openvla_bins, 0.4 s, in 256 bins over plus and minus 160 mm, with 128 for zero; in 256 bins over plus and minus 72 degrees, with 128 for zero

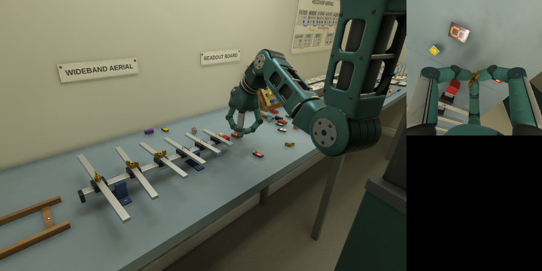R 126 -3 741, 0 90 43, 66 33 -67, 9, tips 0 -14 137, 11 6 136, -10 6 136. Base. Camera 368, 0 -90 -44

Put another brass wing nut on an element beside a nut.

94 109 93 128 98 113 0 128 128 128 128 128 128 128 127 129 128 128 128
